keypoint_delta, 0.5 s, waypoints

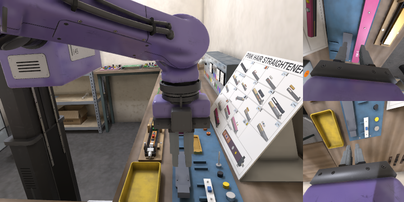R 43 227 323, 0 100 0, 99 0 -11, 13. L 121 280 769, 0 100 0, -99 0 11, 39. Base. Camera 348, -2 32 95, 100 7 0

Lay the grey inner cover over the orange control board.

R500500500 L527530535500499500500499500 B500500500
